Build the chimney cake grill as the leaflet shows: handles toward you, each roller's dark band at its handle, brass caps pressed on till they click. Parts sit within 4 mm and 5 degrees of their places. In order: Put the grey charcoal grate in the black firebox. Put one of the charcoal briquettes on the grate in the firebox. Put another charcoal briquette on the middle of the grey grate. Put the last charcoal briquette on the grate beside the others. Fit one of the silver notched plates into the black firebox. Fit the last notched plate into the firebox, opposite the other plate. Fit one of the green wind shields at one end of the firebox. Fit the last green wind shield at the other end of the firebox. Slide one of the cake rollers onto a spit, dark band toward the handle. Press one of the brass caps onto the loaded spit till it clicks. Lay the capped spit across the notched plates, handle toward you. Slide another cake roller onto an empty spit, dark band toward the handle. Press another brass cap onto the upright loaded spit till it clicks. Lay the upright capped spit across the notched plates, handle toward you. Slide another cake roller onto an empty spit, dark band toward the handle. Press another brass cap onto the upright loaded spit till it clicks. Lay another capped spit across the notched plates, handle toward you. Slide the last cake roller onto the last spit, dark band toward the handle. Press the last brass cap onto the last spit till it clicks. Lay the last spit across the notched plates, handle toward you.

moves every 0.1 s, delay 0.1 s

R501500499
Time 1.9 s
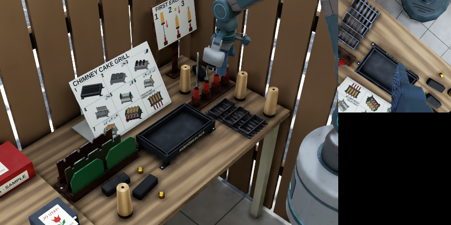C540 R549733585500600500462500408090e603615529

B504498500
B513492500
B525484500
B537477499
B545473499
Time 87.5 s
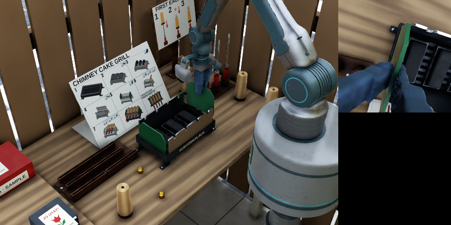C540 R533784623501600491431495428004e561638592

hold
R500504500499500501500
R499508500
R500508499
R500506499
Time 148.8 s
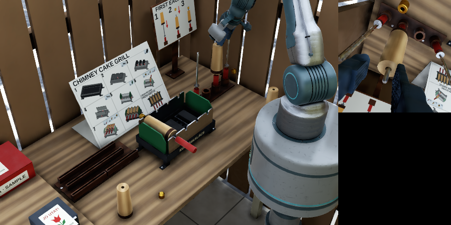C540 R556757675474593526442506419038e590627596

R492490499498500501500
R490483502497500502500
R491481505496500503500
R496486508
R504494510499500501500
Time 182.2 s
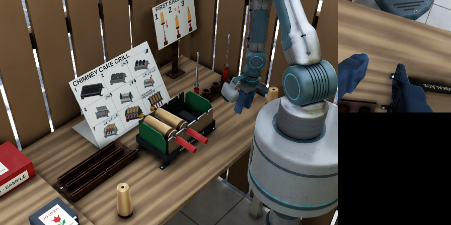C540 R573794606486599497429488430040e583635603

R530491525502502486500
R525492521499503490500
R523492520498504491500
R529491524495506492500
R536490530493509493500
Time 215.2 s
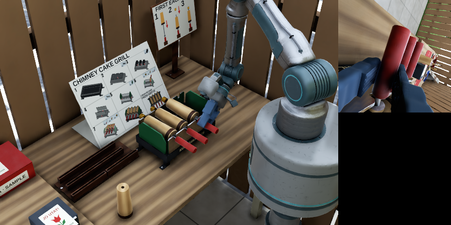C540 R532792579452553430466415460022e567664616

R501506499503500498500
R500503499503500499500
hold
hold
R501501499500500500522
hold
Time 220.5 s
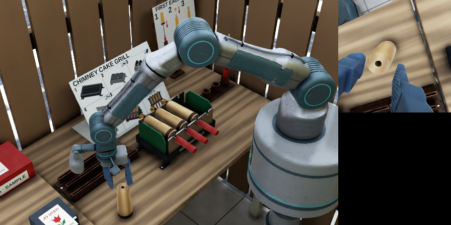C540 R455787503505600501401505486044e520658515

hold
hold
R502500500500500500516
hold
hold
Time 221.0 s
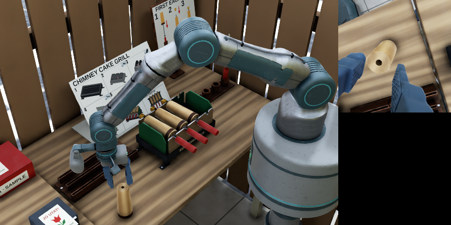C540 R456787503505600501401505486046e520658515

hold
R501502501
R501509501
R501517501
R501524500
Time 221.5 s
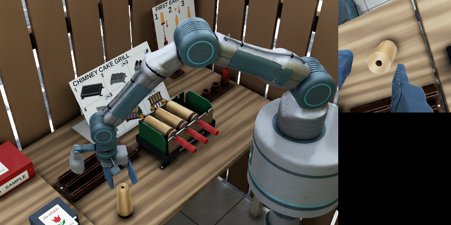C540 R456789503505600501401505486060e520659515

R501527500
R501526501
R502520501
R504511501499500501500
R507505501
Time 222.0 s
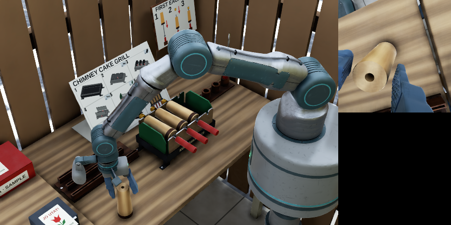C540 R456801503505600501401505486060e516667514

hold
R503501501
hold
hold
R501500500500500500460
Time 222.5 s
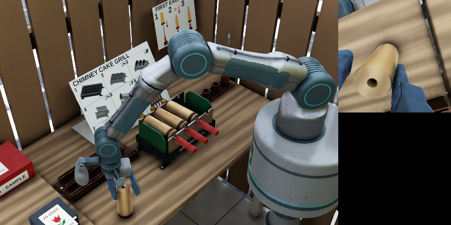C540 R457803503504600501401504486060e516667515

R501500500500500500460
R501500500500500500460
R502500501500500500490
R502499501500500500490
R502491502500500500490
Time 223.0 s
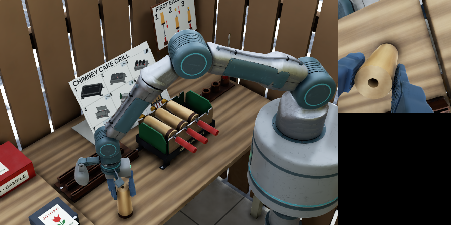C540 R457802503504600501401504486044e516667515

R504480505
R510470517500499500500
R516465529500498500500
R521464537500497500500
R524466539500496500500
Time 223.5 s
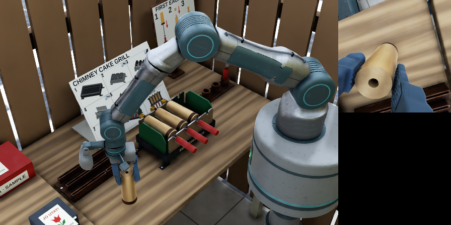C540 R462789512503600500401503484044e521656519

R524469541500494500500
R524470542500494499500
R525471542500493499500
R526472542500493500500
R526472543500493500500
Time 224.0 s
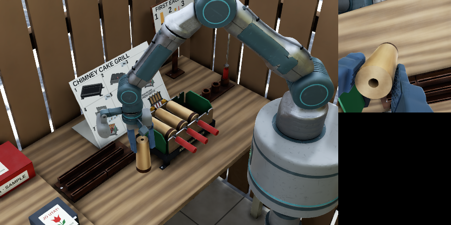C540 R475773533503600500404503473044e533637532

R526473543500493500500
R527474543500493500500
R527474543500493499500
R527475544500493499500
R528476544500494500500
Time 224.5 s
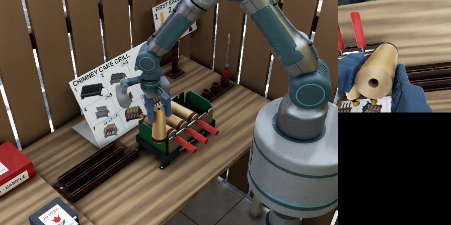C540 R490757558502600499408502460044e551622545

R529478544500494500500
R529479544500493500500
R529482545500493500500
R529483546500493500500
R529485547500493500500
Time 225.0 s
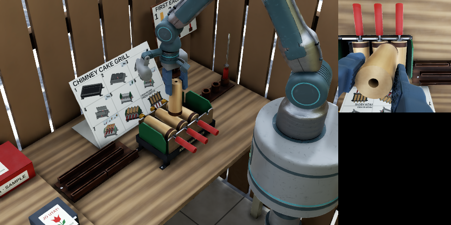C540 R504748579501600498413500450044e563616552

R529486547500493500500
R529487547501493500500
R528487548501493500500
R528488548500493500500
R528489549500493500500
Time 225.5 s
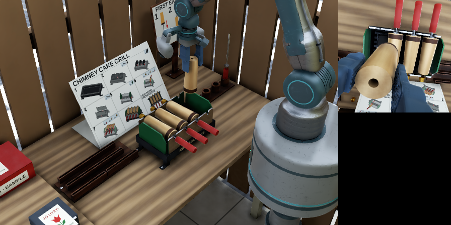C540 R520740604500600498421499439044e574613560

R528489549501493500500
R527489548501493500500
R527489548500493500500
R527490549500493500500
R527490549501493500500
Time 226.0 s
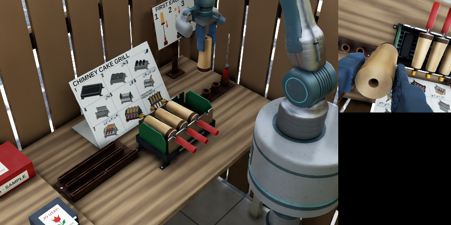C540 R534734629499600497429497430044e580614569

R527490549501493500500
R528490549501493500500
R527491549500494500500
R527491548500494500500
R527492548501493500500
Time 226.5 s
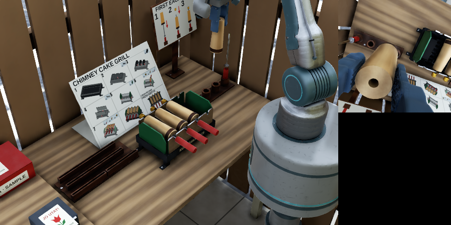C540 R549729656499600496438496421044e585619581

R527492548501494501500
R527492547501496501500
R525494544501497500500
R522496539
R515501526
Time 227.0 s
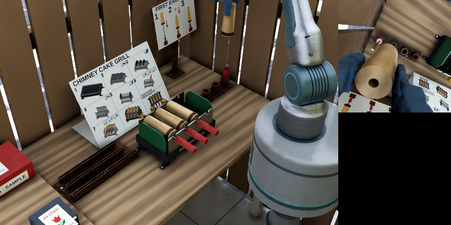C540 R563725681498600496446495416044e589628596

R508505512
R503504503
hold
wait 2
R500500498500499500500
hold
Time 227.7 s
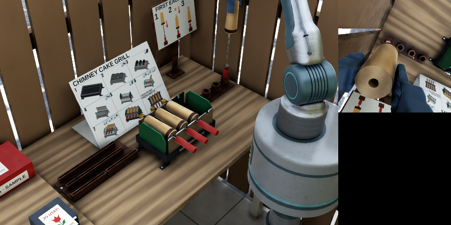C540 R566727686498600496446496416044e590632602

R499502498502500499500
R498504498504500498500
R497505498505500497500
R498504499504500498500
R500502498502500499500
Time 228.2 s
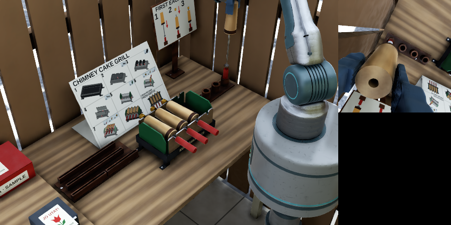C540 R565728686501600501446501416044e589631600

R501500498
hold
R500500499
R500501499
R500504499
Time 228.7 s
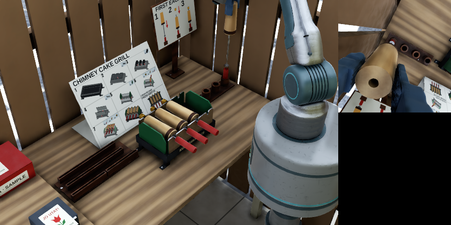C540 R565729686502600502446503416044e589631600

R500507498
R500512498
R501516499
R501527499
R501536499
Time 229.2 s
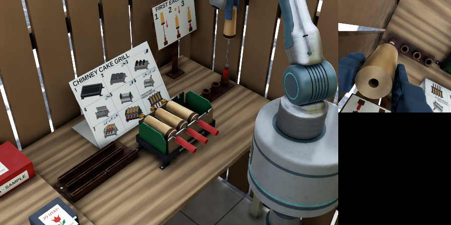C540 R565735686502600502446503416044e588632601

R501543498
R501545498
R501545499
R500544499
R500539499
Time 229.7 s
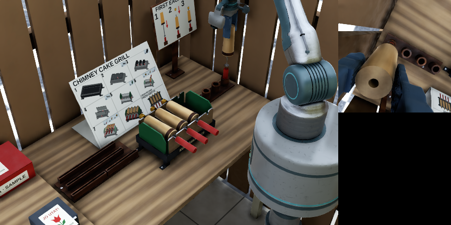C540 R565759686502600502446503416044e586641608

R501533498
R501523498
R501514499
R500506499
hold
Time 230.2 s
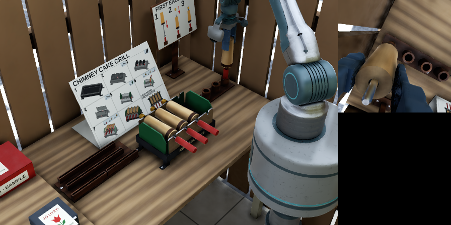C540 R565773686502600502446503416044e585648614

hold
R501500499501500500512
hold
hold
hold
R500495497
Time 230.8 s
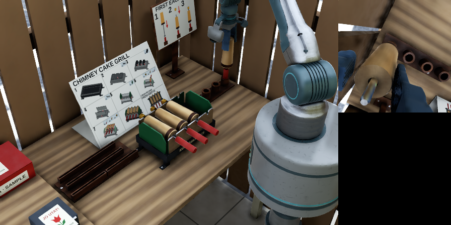C540 R565773686502600503446503416056e584648614

R499486496
R499477496
R499471497
R498468499501498500500
R494468500504493500500
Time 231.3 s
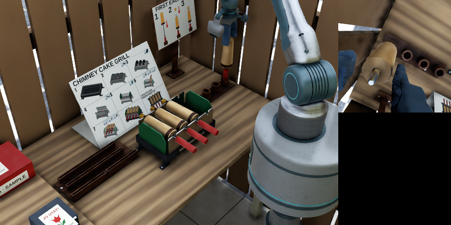C540 R564764685502600503446504416056e585643610

R489476500507488500500
R484489500507484500500
R483501500506482499500
R484507500505482498500
R486509499505482498500
